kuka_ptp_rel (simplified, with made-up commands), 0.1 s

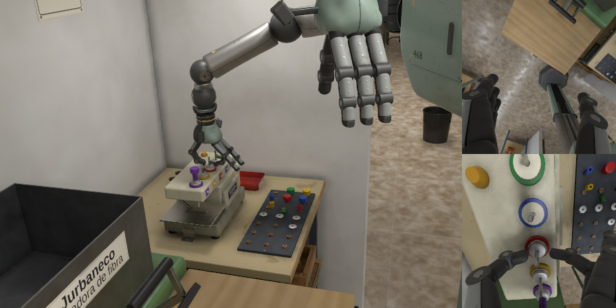R joints 80 52 -110 55 -64 10 -55, 560 -536 190, 0 -1 -100, -87 49 0, 31, tips 0 -25 129, 23 99 132, 0 23 131, -23 99 132. L joints -17 140 38 112 -78 47 -128, 443 300 624, 0 0 -100, 0 -100 0, 126, tips 0 76 145, 23 -74 147, 0 -74 147, -23 -74 147. Torso joints 922. Base. Camera 678 895 803, -12 -92 -37, -99 16 -7

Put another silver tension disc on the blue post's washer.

R: PTP_REL {A1 1.27, A2 0.88, A3 0.26, A4 1.43, A5 -1.25, A6 -0.47, A7 0.17}
R: GRIP(31.4)
R: SET_index({index_x 0.0, index_y 1.0, index_z -1.0})
R: SET_ring({ring_x 0.0, ring_y 1.0, ring_z -0.9})
